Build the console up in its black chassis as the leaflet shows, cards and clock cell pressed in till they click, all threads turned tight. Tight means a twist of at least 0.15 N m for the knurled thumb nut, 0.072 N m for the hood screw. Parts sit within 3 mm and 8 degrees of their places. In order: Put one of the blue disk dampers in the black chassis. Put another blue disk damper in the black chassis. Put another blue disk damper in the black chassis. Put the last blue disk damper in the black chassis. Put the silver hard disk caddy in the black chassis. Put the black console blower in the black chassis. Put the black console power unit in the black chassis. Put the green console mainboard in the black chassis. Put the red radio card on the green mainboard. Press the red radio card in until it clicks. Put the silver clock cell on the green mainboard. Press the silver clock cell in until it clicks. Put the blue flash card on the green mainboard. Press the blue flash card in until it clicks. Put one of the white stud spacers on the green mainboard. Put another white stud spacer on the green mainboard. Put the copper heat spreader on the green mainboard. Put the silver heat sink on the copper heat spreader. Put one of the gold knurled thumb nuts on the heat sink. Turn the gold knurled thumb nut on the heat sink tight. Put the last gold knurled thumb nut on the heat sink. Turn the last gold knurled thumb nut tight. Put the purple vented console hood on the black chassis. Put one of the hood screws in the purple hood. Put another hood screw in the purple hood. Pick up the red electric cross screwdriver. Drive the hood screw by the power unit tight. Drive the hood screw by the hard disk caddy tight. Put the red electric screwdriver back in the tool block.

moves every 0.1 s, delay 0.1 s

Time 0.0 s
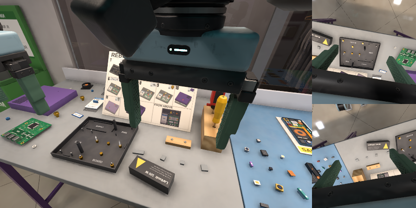C533 R506537285500600500405500532110e577500258 L432539307499600500405499533110e373499261 E519534

hold
R500497500e500503503 L500497500
R500491499e499505508 L500491499e501490497
R500484499e497502510 L500483499501500500500e501481495
R500477499501500500500e496496508 L500476499e502475494
R499473499e494492505 L500473500e503473494
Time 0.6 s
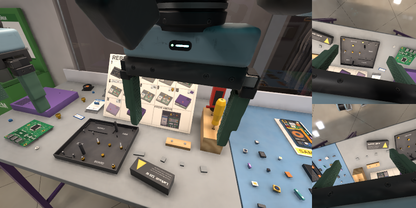C533 R507536286500600500405500532110e576505262 L433539308499600501405499533110e374498260 E519534

R499476499e494490503 L500476500e502476496
R500479500e496488501 L499480500500500500500e501477496
R500481500500500499500e497486500 L499481500e500477496
R500480500e496485499 L500480499e501476496
R500481500e497485499 L500480500e501476496
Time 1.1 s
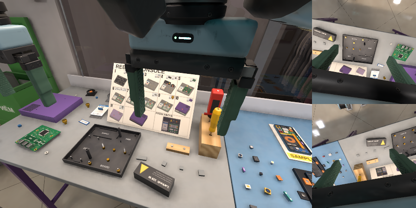C533 R508535290501600501405500532110e575512267 L434538312499600501405499533110e377498262 E519534

R500482500e498486498 L500481500e501476497
R500482501e498487498 L501482501e501475497
R500487501e498490498 L501487501e502475498
R501496502499500500500e500498500 L501495502499500500500e501482501
Re500502501 L500501502
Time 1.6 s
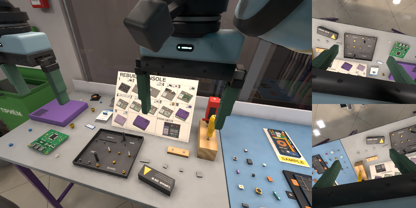C533 R510539296501600501405500532110e576516272 L436541318499600501405499533110e380496266 E519534

hold
R500500500 L500500500
hold
hold
R500499500
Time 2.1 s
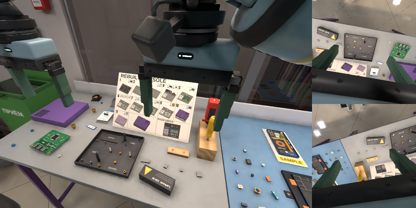C533 R511541297501600500405500532110e576519274 L437544320499600500405499533110e380497268 E519534

L498500500500499500500
L495501500500498500500
L491502501500497499500
L488502501501496499500e492505493
L486503501501495498500e491506491
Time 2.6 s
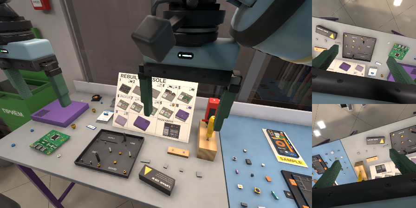C533 R511541297500600500405500532110e576519274 L434544320500600500404500529110e379498268 E519534

L484505501501495498500e489509491
L482508501500494498500e487512491
L480509501500493497500e486514490
L479511500500492497500e485517490
L480514500500492497500e484519491
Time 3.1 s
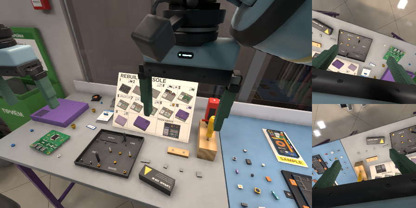C533 R511541297500600500405500532110e576519274 L424548320505600501402505518110e372503263 E519534

L481516500499493496500e485521492
L482519500499493495500e485523492
L485522499499493496500e485526494
L489523499498494496500e487527497
L492526499497495495500e489529500
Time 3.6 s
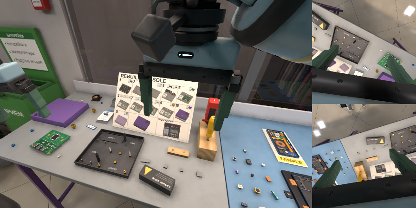C533 R511541297500600500405500532110e576519274 L415559320513599501401513505110e364516258 E519534

L496527500497496495500e490531502
L501527501498497495500e492531505
L506528501497499496500e494531509
L511527501497500497500e497529513
L516527501498502497500e500529516
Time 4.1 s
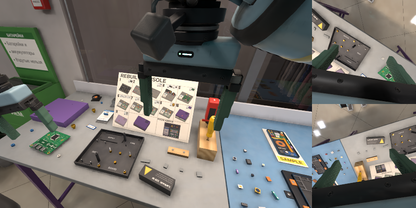C533 R511541297500600500405500532110e576519274 L415572320521598497402521499110e359532260 E519534

L519526502498503498500e501528517
L521523502498504499500e504523520
L524521501498504499500e505520521
L526518501499505500500e508518522
L526516501500506501500e509516524
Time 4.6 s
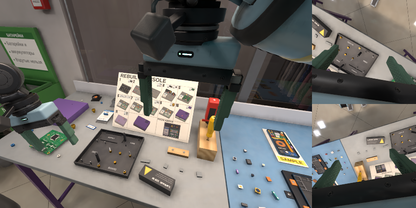C533 R511541297500600500405500532110e576519274 L427586321524597491403525504110e360546270 E519534

L525514501501506502500e511511524
L525513501501507503500e512506524
L523509500502507504500e513501523
L521507500503506504500e512499520
L519507500503506504500e514498520
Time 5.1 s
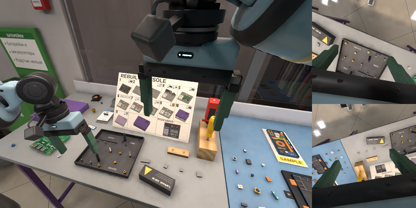C533 R511541297501600500405500532110e576519274 L440593322517598491403519517110e366551283 E519534

L516506500502506505500e512496518
L514504501503505505500e513493517
L512504501503505505500e512493515
L509502501503504505500e510493512
L507502500503504504500e508493509
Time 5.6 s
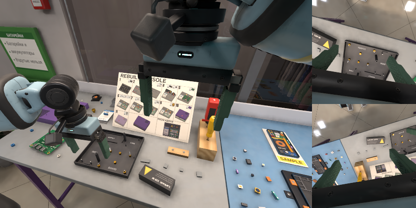C533 R511541297501600500405500532110e576519274 L448596322507600495404508527110e373549293 E519534

L506502500503503504500e507493508
L505501501502503503500e506495507
L504500501502502502500e505495505
L502500501502501502500e505495504
L501500500
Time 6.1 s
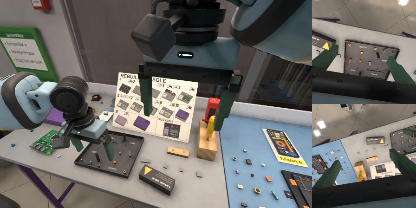C533 R511541297501600500405500532110e576519274 L451596322501600499405501532110e377545297 E519534

hold
hold
hold
E497502
E480515
E454534
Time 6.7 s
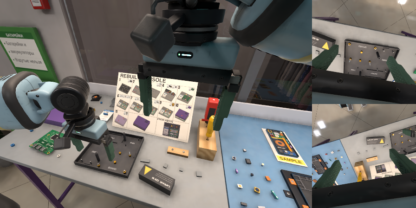C534 R510541298500600500405500531110e576519274 L450596322500600500405500531110e377545296 E518534

E432550
E429552
E449538
hold
hold
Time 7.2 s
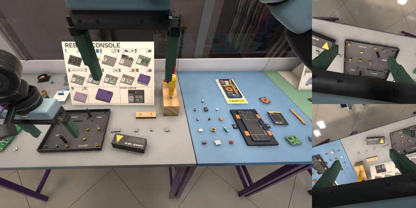C546 R489536299500600500400500502110e558514297 L425592306500600500400500502110e362540259 E501547

hold
hold
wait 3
B501502500
B502505501
B503510501
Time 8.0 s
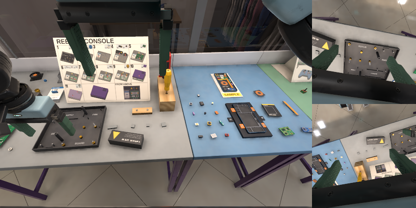C547 R488536299500600500400500500110e557514298 L423591304500600500400500500110e362540257 E500547

B505514501
B506519502
B507522503
B509525503
B510528503
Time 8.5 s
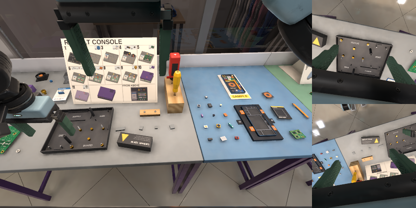C547 R488536299500600500400500500110e558514298 L423591304500600500400500500110e363540256 E500548

B511531503
B511534503
B512536504
B512537504
B513538504
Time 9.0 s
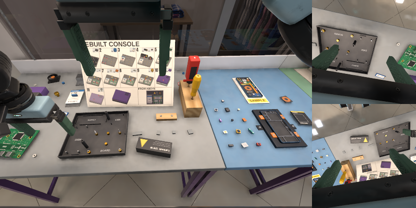C547 R488536299500600500400500500110e557514298 L423591304500600500400500500110e362540257 E500548

B513538504
B513538504
B513538504
B513537504
B512535504
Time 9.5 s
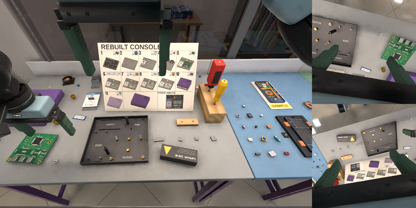C547 R488536299500600500400500500110e559514297 L423591304500600500400500500110e364540256 E500547

B511533504
B510530504
B509528503
B509525502
B508521502
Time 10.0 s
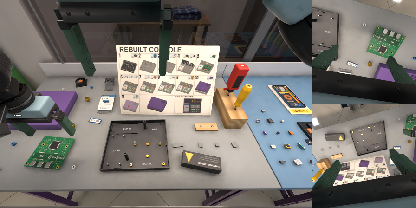C547 R488536299500600500400500500110e559514298 L423591304500600500400500500110e363540256 E500548

B506517502
B504514502
B503510501
B502505501
hold
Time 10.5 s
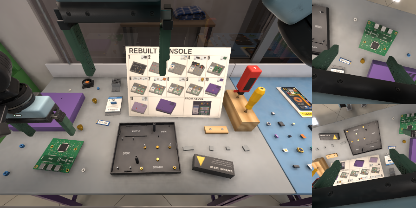C547 R488536299501600500400501500110e558514298 L423591304501600500400501500110e362540257 E500547

hold
hold
hold
hold
hold
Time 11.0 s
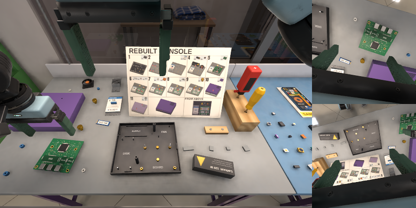C547 R488536299500600500400500500110e557514298 L423591304500600500400500500110e362540257 E500547

hold
hold
hold
R493500493e496493498 L492500501500500500494
R485500485e492484492 L483500503500500500479
R477500477e488475487 L468500505
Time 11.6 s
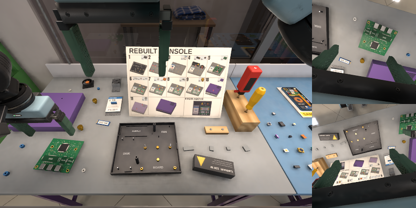C547 R486536298500600500400500500110e556513298 L422591304500600500400500500104e361540256 E500548

R478500475e487475486 L455501506500500501481
R497499486e506477488 L448500508
R522499499500501501500e530480491 L446502509500501501479
R546501510499502501500e548493498 L446511509
R559505513499502500500e558500498 L447521510500500501481
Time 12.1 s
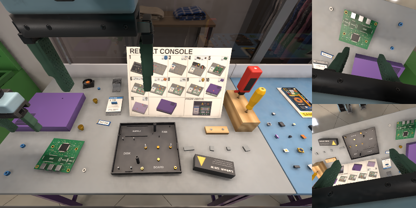C547 R484536290501600501400501500110e559500292 L399592308500600499400500501057e357542244 E500547

R562520514499503500500e563511499 L447536510
R562536514500503500500 L449548508500500501491
R562550514500502499500 L459552506
R562559514499502499500 L472550505
R562563513499502500500e560542487 L486538503501500501500e501505504
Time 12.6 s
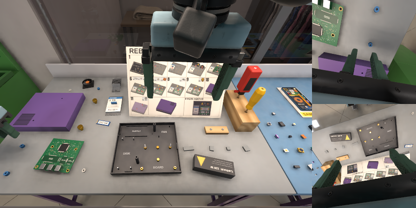C547 R513547297500600500400500504110e592510291 L373609312500600498400500501031e355546238 E500547

R557562512500502500500e555538480 L497523501
R544561508 L501510501
R529559505500501499500 L500504500
R513545503
R504529501
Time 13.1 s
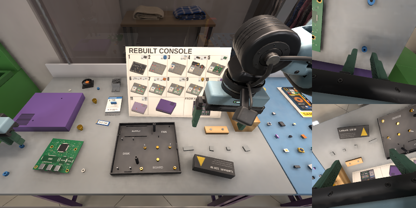C547 R542583303500600499400500508110e616531283 L368623312499600499400499501031e355547240 E500547

R500514500
hold
hold
hold
L500507500
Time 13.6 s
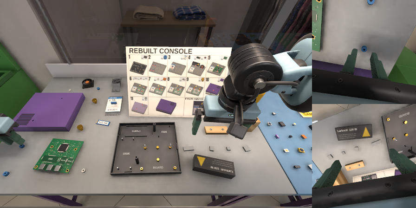C547 R543591303501600500400501508110e618535283 L368623312499600499400499501031e356547239 E500547

L500514499
L500517499
L500516499
L500509500
L500503500
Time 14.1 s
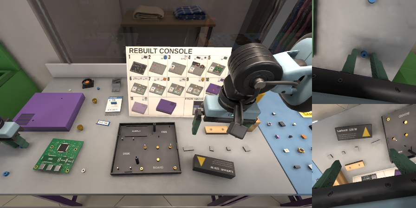C547 R543591303501600500400501508110e618535283 L368630312499600499400499501031e356548241 E500547

hold
L500500499500500500469
hold
L500500500
hold
hold
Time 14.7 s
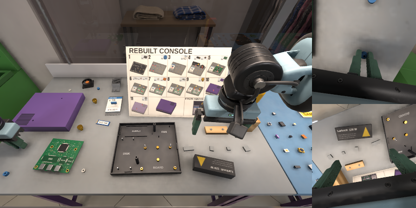C547 R543591303501600500400501508110e618535283 L368630312499600499400499501013e356549241 E500547

hold
L501491500
L502481500
L510468498
L521460496
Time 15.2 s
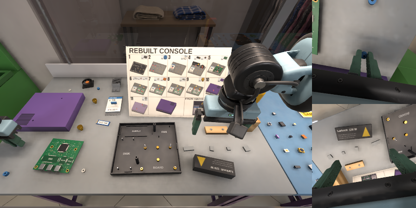C547 R543591303501600500400501508110e618535283 L369625312499600499400499501013e356548240 E500547

L536467493
L548480490
L555491489
L557497489e504497517
L558501488
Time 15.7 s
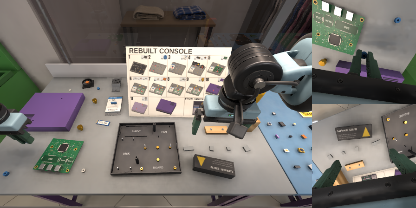C547 R543591303501600499400501508110e617535283 L392612308498600500400498501013e356546239 E500548

L558500489
L558501488
L557500488500499499500
L557500488
L558500489e523499543
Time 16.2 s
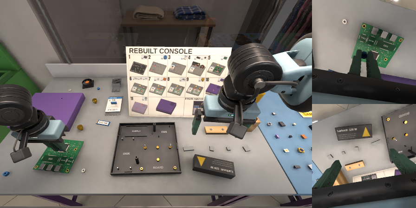C547 R543591303501600499400501508110e617535283 L423612302498600501400498500013e361546254 E500548

L558500489e529499546
L557500489e533501546
L557500488e539504546
L557499488e544504544
L557500488499499499500e548504540
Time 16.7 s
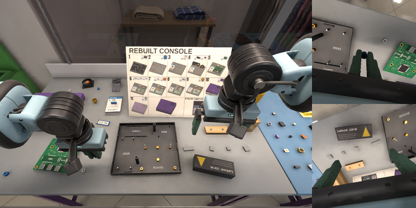C547 R543591303501600499400501508110e617535283 L451612296498600501400498500013e377547279 E500548

L554500489
L543501492
L529503494
L515513497
L505523499
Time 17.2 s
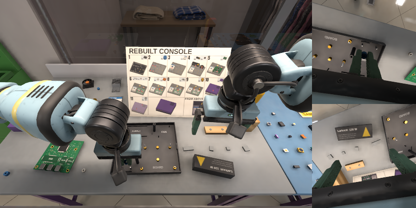C547 R543592303501600499400501508110e617536283 L476613292499600501400499499013e400550296 E500548

L500526500
L500521500
L500512500
hold
hold
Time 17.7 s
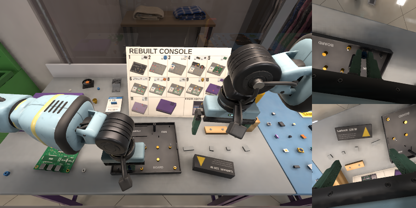C547 R543592303501600500400501508110e617535283 L478624291499600501400499499013e402557296 E500548

hold
L500502501
L500504502501500501500e502498502
L500506502
L500506501500500500500
L500505500
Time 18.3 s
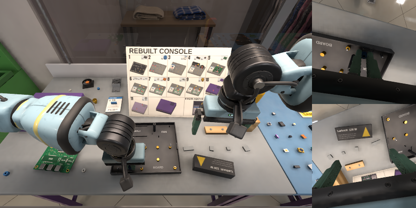C547 R543592303500600500400501508110e617535283 L477626292498600502400498499013e403556296 E500548

hold
hold
L500500499
L500501499
L500506500
L500510500500500500510
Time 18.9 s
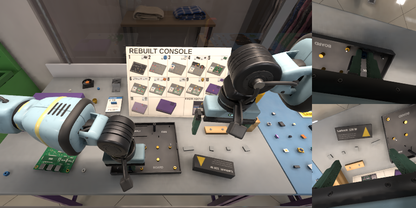C547 R543592303500600500400501508110e617535283 L477627292498600501400498499013e402557296 E500547

L500508500500500500504
hold
hold
L500498500
L500490500
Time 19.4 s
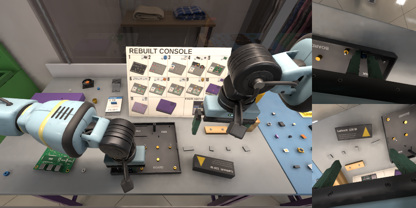C547 R543592303501600500400501508110e617535283 L477630292498600501400498499017e403559296 E500547

L500479500
L500465500
L498457500e496473501
L490465500
L478479499500500500503
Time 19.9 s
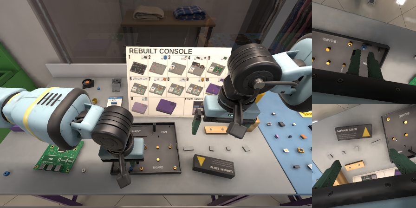C547 R543592303501600500400501508110e617535283 L477618292499600501400499499017e401551296 E500548

L461492498
L446497498
L439500498
L439501498500501500503e446495447
L439501497e453495442
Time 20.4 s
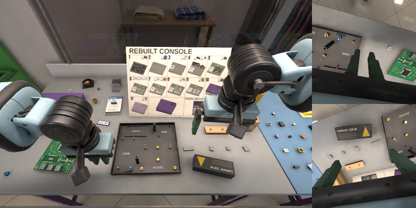C547 R543592303500600500400500508110e618536283 L455610291499600501400499499020e379547281 E500548

L438500498e458496437
L438500498
L438500498500500501503
L438500498
L438500498
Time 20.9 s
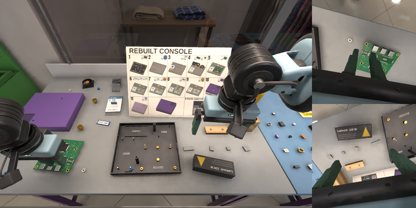C547 R543591303500600500400500508110e618535283 L421610289499600501400499500026e358546247 E500548

L438500498
L438501498500501501503
L438501498
L440504498e500501470
L450516499e500503481
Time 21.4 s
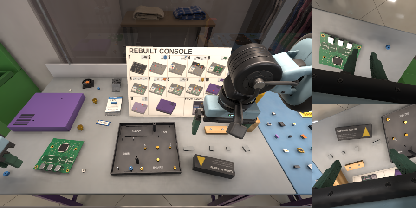C547 R543591303500600500400500508110e618535283 L387610288499600500400499501029e354545219 E500547

L462528499
L479530500
L493525500
L500513500
L501504500
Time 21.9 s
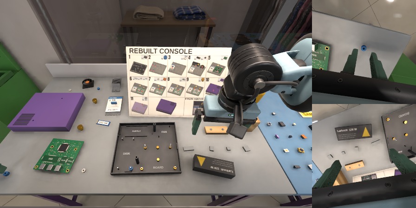C547 R543591303501600500400501508110e618535283 L370623287499600499400499501029e354546215 E500547

hold
L500500500
L500501500
L500507500
L500513500
L500516500
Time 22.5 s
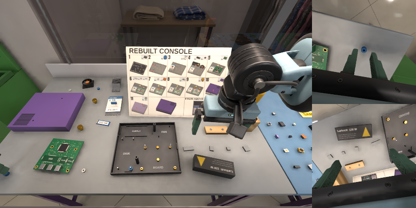C547 R543591303500600500400501508110e617535283 L370625287499600499400499501029e354546216 E500548

L500514500
L500509500
hold
hold
L500500500500501500471
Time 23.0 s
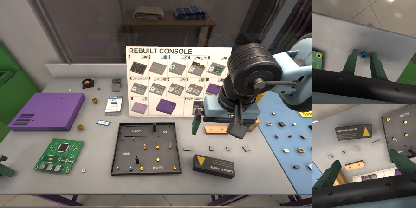C547 R543591303501600500400501508110e617535283 L370631287499600499400499501029e354546218 E500547

hold
hold
hold
hold
hold
L500490500
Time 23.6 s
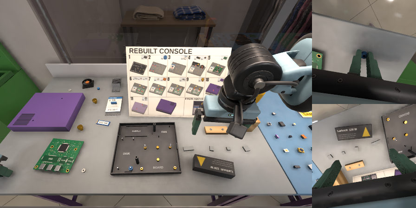C547 R543591303501600500400501508110e617535283 L370631287499600499400499502013e354546218 E500547

L503480500
L514475500
L528477501499499500500
L544486502
L557496502
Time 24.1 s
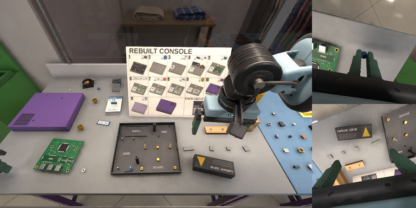C547 R543591303501600500400501508110e618535283 L379620287498600499400498501013e354546217 E500547

L562500502
L563500502
L563500503500499499500e507502550
L563500502
L563499503
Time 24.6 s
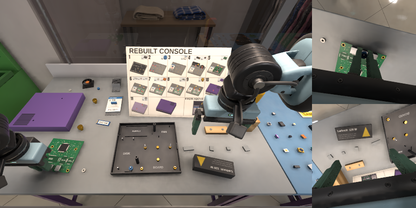C547 R543592303501600500400501508110e618536284 L412620289498600500400498500013e355548238 E500548

L564501502
L563500502e534504565
L563500502e540503563
L562500502500499499500e546506558
L560500502e550508551
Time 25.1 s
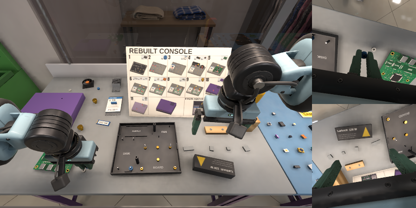C547 R543592303501600500400501508110e617535283 L447620291498600501400498500013e371550272 E500547

L549500502e544506538
L536501501
L519507500
L506512501
L500510501
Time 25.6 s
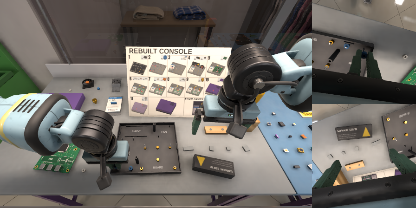C547 R543592303501600500400501508110e617535283 L466622292498600501400498499013e391553290 E500547

hold
hold
hold
L500502500
L500504500
L500507500
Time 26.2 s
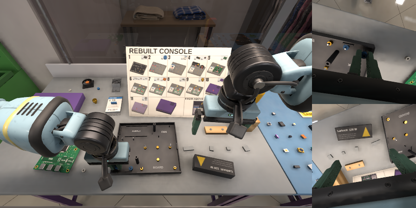C547 R543592303500600500400501508110e617535283 L466624292499600501400499499013e391555290 E500547

L500507500
L500504500
hold
hold
L500506500
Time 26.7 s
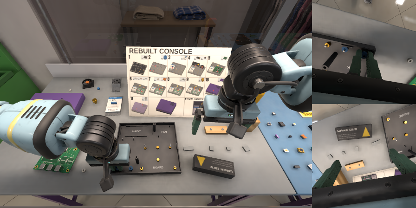C547 R543592303501600500400501508110e617535283 L466627292499600501400499499013e391556290 E500548

L500511500500500501510
L500508500500500501504
hold
hold
L500499500
